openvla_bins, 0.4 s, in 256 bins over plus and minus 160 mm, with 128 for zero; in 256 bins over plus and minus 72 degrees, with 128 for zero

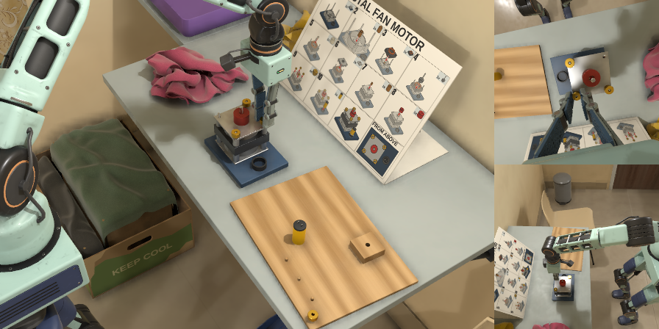R 37 -106 1433, 0 68 73, -59 -59 55, 17. Base. Camera 1092, 0 -69 -73

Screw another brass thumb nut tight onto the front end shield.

128 129 129 128 128 129 60 128 128 128
